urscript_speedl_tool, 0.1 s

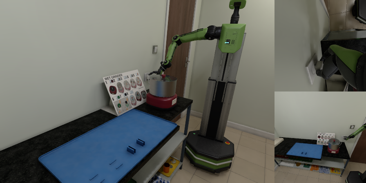R 143 412 1693, -97 18 -16, 16 98 13, 18, tips 12 28 123, 14 77 125, 7 45 63, -10 43 55. Base. Camera 569, 1 33 95, 100 -3 0

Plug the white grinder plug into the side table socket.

speedl(in_tool([0.003, -0.020, -0.011, 0.00, 0.03, 0.03]), a=5)
rq_move(249)
set_thumb([0.000, 0.000, 0.000])
set_index([0.000, 0.000, 0.000])
set_middle([0.000, 0.000, 0.000])
set_ring([0.000, 0.000, 0.000])
set_base([0.000, 0.000, 0.00])
